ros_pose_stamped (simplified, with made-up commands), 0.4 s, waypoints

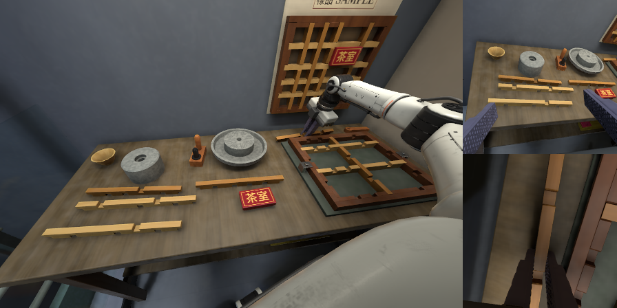R 543 -623 819, 23 -5 -97, -95 20 -24, 16. L 273 334 1132, 64 -54 -55, -39 -84 37, 128. Base. Head -26 42. Camera 145 -36 1248, 67 -32 -67, -43 -90 0
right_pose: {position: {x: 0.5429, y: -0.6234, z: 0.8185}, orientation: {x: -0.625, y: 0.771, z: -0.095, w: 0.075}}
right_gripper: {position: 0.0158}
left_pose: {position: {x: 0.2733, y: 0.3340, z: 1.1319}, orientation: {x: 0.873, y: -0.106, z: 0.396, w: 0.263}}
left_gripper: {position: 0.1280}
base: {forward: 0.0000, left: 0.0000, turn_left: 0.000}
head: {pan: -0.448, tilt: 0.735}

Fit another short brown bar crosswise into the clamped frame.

right_pose: {position: {x: 0.5415, y: -0.6242, z: 0.8375}, orientation: {x: -0.625, y: 0.771, z: -0.096, w: 0.075}}
right_gripper: {position: 0.0000}
left_pose: {position: {x: 0.2729, y: 0.3335, z: 1.1318}, orientation: {x: 0.873, y: -0.106, z: 0.396, w: 0.263}}
base: {forward: 0.0004, left: -0.0001, turn_left: 0.000}
head: {pan: -0.438, tilt: 0.737}
